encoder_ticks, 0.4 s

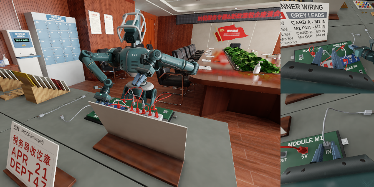R joints 100 7 -127 99 -136 62 115, 541 -13 50, 70 0 -71, 1 -100 1, 25. L joints 69 76 -50 124 -101 67 25, 480 271 267, 66 -29 -70, -40 -92 0, 30. Torso joints 356. Base. Camera 1129 632 512, -82 -42 -38, -46 89 -1
3191,2132,602,3171,503,2757,3352,25,2838,2915,1478,3463,895,2809,2329,30,356,0,0,2048

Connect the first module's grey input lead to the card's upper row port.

3201,2128,598,3180,510,2757,3360,30,2835,2916,1476,3465,893,2805,2330,30,358,0,0,2048
